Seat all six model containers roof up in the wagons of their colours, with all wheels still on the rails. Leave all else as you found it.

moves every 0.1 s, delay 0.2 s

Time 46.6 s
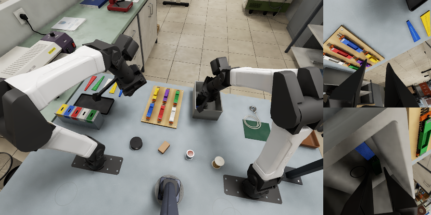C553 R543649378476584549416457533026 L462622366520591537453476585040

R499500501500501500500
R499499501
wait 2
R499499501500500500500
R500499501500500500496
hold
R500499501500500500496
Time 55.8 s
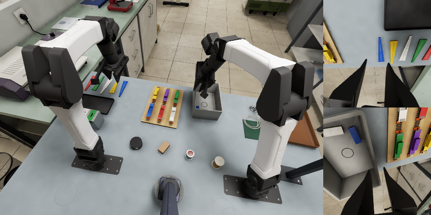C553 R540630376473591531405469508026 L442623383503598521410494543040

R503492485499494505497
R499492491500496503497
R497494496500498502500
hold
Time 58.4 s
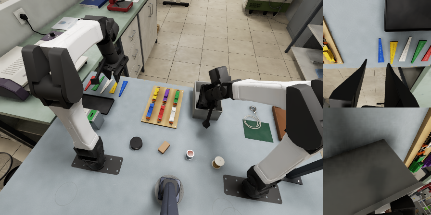C553 R541649366471579554406465502023 L442623383503598520410494543040

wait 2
R499499501500500500500
R499498501500500500496
hold
R499498501500500500496
hold
R500498501500500500496
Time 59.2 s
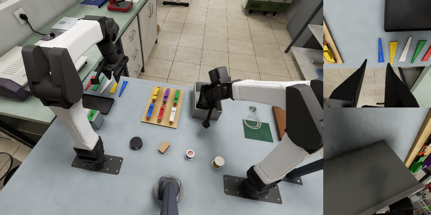C553 R541648366471579555407464502016 L442623383503598520410494543040

hold
R500498501500500500496
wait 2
R500489499501500499500
R502478497501500498500
R506464495501502496500
R509449494502505494500
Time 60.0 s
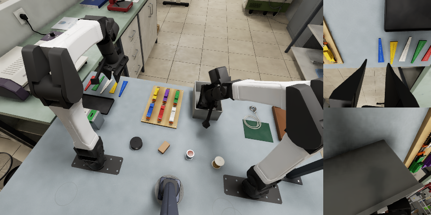C553 R541648366471579555407464502015 L442623383503598520410494543040

R508438496505507491505
R502434498507508489500
R493444501507509489500
R482459502504510490500
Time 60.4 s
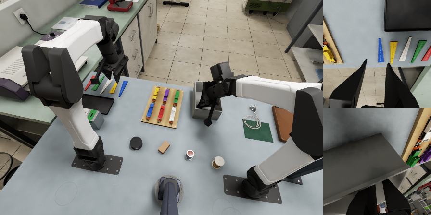C553 R542638366475578557405468503014 L442623383503598520410494543040

R467473503502510493500
R452484502500511496500
R436497503497510498500
R425507500495510500500
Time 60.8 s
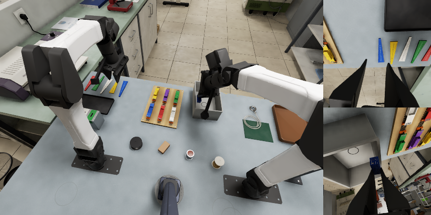C553 R535624367482575564404473505014 L442623383503598520410494543040

R418513497494511501500
R415514494493511501500
R415516491493512501500
R418518489492512500500
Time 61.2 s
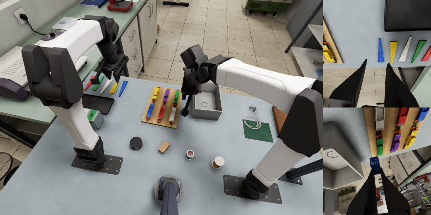C553 R514624367484577562404472509014 L442623383503598520410494543040

R428525488492512499500
R441533488492511497500
R458540489492509494500
R474544492493507492500
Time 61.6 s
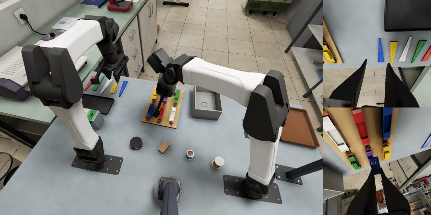C553 R489627365484579559406469515014 L442623383503598520410494543040

R488541496494506491500
R497533500
R501522502497504494500
R502511504499503496500
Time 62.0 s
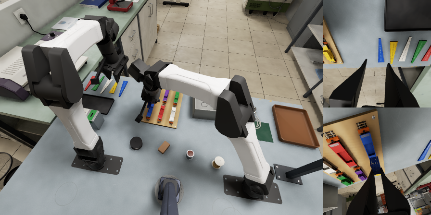C553 R479638362490583555406474521014 L442623383503598520410494543040

R501503504500501498500
R500498504501501500500
hold
hold
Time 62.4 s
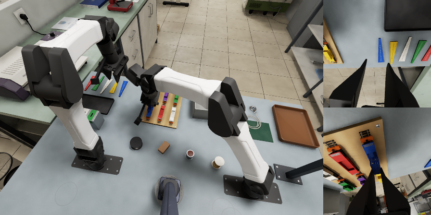C553 R479641362493584553405477523014 L442623383503598520410494543040

R503505499499499495500
R506509497497498490500
R505510497497498488500
R504511499497498487500
R504512499
R504510498498499491500
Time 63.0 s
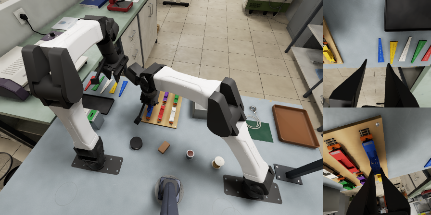C553 R479640363494585553405479523014 L442623383503598520410494543040

R503505497499499495500
R503501498
R502499499500500499500
R501499500
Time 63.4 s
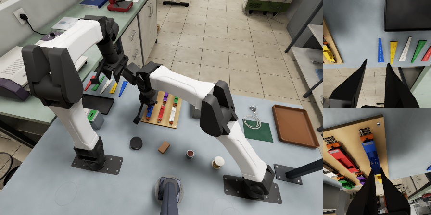C553 R479642363499586551404485523014 L442623383503598520410494543040

hold
hold
R499499497499498500500
R497499496498496501500
R498499497499497501500
R499498499499499501500
R500498500500500501500
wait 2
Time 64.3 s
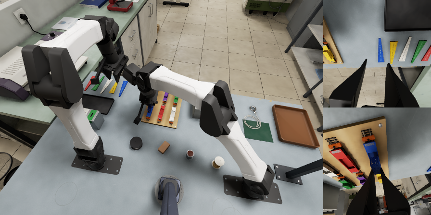C553 R479642363498586551404485522014 L442623383503598521410494543040

R498498499499499501500
R498498498499499502500
R498498499499499501500
R499498500500500501500
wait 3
R501508500499500498500
R501518500498500497500
R502522500497500496500
R502524501
R502525500497500495500
R502522500
R501516500498500497500
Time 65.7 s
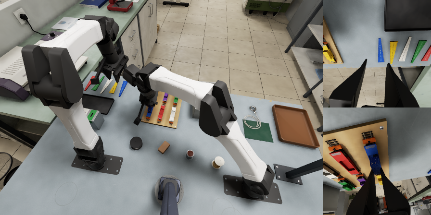C553 R480645363500587549403487522014 L442623383503598521410494543040

R501510501
R501506501499500499500
R500501501500500499500
R500500501500500500500
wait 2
R500501501500500500519
hold
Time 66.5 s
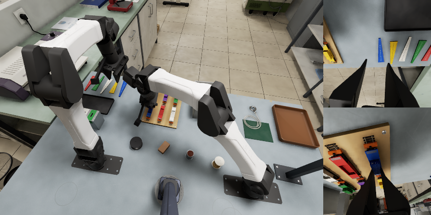C553 R480646363500587549403488522014 L442623383503598521410494543040

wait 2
R500498501
R502485501501500501500
R503470502501499502500
R507457502502499503500
R512445503502498503500
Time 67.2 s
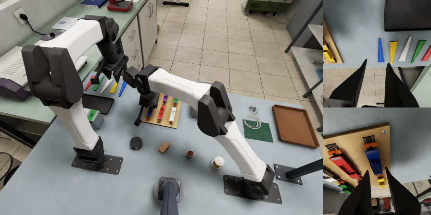C553 R480646363500587549403488522033 L442623383503598521410494543040

R523444505501497502500
R537448507499496499518
R554456511497496497500
R569466513494495495500
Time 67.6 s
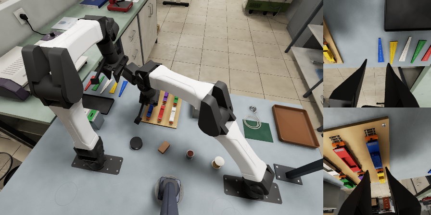C553 R481640363500587550403488521033 L442623383503598521410494543040

R582479513489495493500
R593492510484494492500
R596498507480494494500
R597499503478494497500
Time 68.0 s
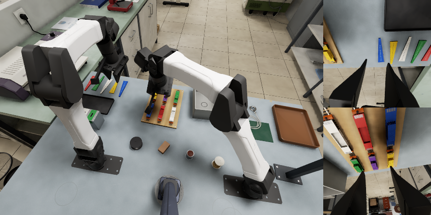C553 R498629369502588547403491521051 L442623383503598521410494543040

R593498497476494501500
R587496491476494505500
R579494487477494508500
R571495483479495510500
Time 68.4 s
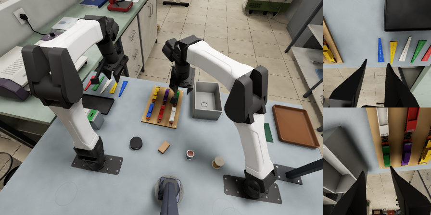C553 R524631374507595532403499522051 L442623383503598521410494543040

R559498480480496510500
R548501480482497510500
R534502481486497508500
R522502484489498507500
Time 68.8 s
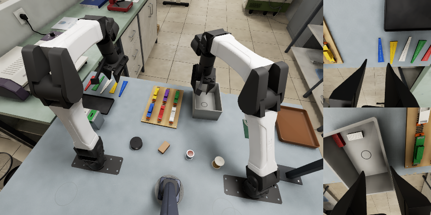C553 R545632374501599515403498523051 L442623383503598521410494543040

hold
R504501490
R500499494497498502500
R499498497499499501500
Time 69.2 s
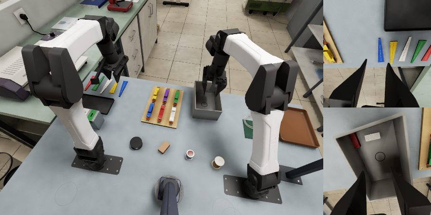C553 R553633371497600506403495523051 L442623383503598521410494543040

R499498498
hold
R500498499
hold
R499498500501500501497
R496499502506501501497
R492502503513502500500
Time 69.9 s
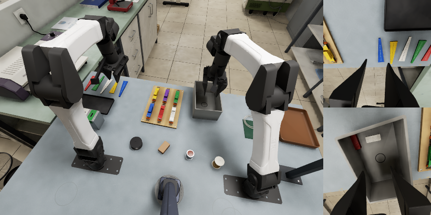C553 R553633371496600505403495523051 L442623383503598521410494543040

R489510494517502500500
R487516484520502500500
R486519480520501500500
R489524480517501500500
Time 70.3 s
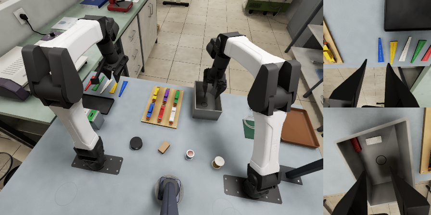C553 R552636369496600507403495523048 L442623383503598521410494543040

R493528487512502499500
R496531494508502499500
R498531500505502498500
R499529502503501498500
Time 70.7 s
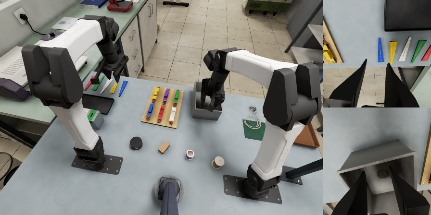C553 R549642359497599516403493522048 L442623383503598521410494543040

R499525504502501499500
R499523504
R500520502500501499500
R501517500
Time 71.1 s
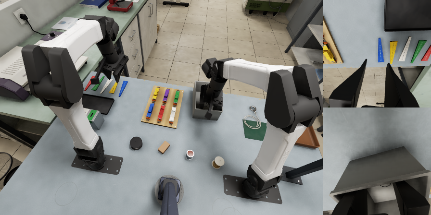C553 R549650358498598518403494523048 L442623383503598521410494543040

R501510500
R501504500500500499500
R500502501
R500502501500500500500
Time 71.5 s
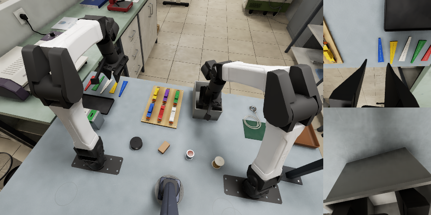C553 R549652359498598518403493523048 L442623383503598521410494543040

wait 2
R500500501
R499499501501500500496
R499498501
R499498501501500500496
hold
R499499501501500500496
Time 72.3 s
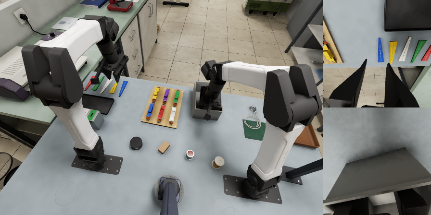C553 R549652359498598519403493523040 L442623383503598521410494543040

hold
R500499501501500500496
hold
R500499501501500500496
hold
R499499501500500500505
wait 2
R498487500501499501500
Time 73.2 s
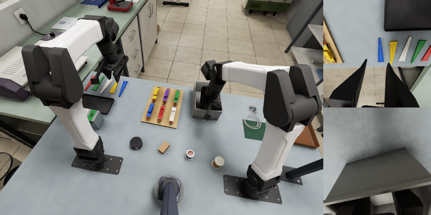C553 R549652359498598518403493523037 L442623383503598521410494543040

R497475499501497501500
R496461499502492501500
R493447501504486501500
R487437503507476500500
R480434503509467499500
R472443500509457497500
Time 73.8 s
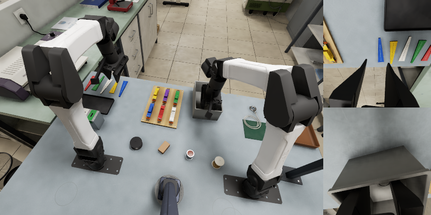C553 R548644360497598520402494517037 L442623383503598521410494543040

R465457497507450495500
R458471495506443494500
R451482494505439493500
R444493496506436493500
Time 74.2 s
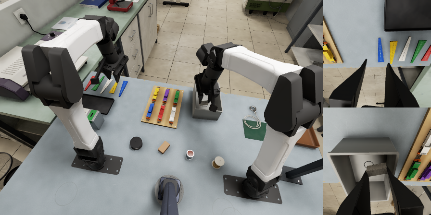C553 R541632361492596526401495487037 L442623383503598521410494543040

R439505498506434494500
R437514494505434495500
R437518492505435496500
R439520492505441498500
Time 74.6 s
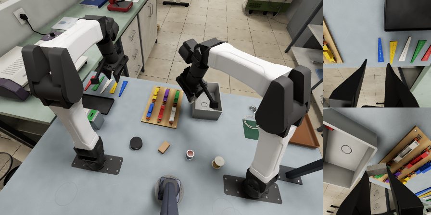C553 R526628360483595526420502440037 L442623383503598521410494543040

R443523493503448499500
R456529494499459498500
R471534495495471496500
R483534497494482495500
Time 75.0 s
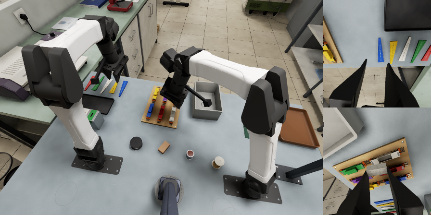C553 R511634355475595516462506408037 L442623383503598521410494543040

R491530499494490494500
R495520500
R496510501
R497502502499498499500
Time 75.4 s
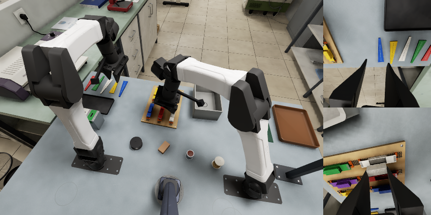C553 R507643355478597509475503403037 L442623383503598521410494543040

R498498502500499500500
hold
hold
R494498500499500503500
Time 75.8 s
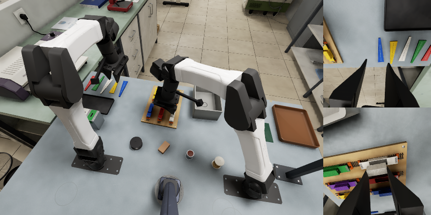C553 R507643355479597509475503403037 L442623383503598521410494543040

R490497499499501506500
R493497499499501504500
R496497500500500502500
R498497500
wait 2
R495498503501499503500
R493498504501498504500
R495498503501498503500
R497498502501499501500
R499498501
hold
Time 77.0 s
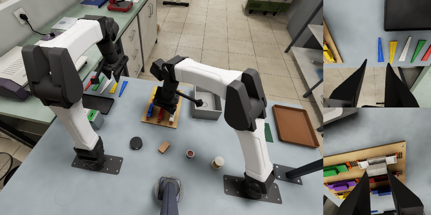C553 R506643355477597508476502403037 L442623383503598521410494543040

R499498501500500501500
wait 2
R500508500498500499500
R502518499497500497500
R502522499496500496500
R502524498495500495500
R502524498
R502520498496500496500
hold
